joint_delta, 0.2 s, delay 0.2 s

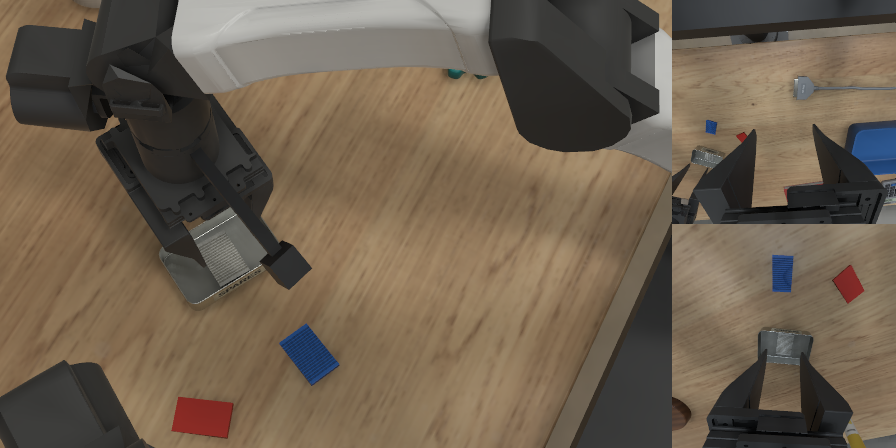R joints 22 52 55 73 91 50, 471 -104 68, 2 -1 -100, 47 88 0, 44. L joints 30 11 93 75 93 31, 303 141 170, 4 3 -100, -3 100 3, 75. Camera 222 143 877, 20 -34 -92, -88 -47 -2

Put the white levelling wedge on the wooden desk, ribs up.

R498504526465502521500
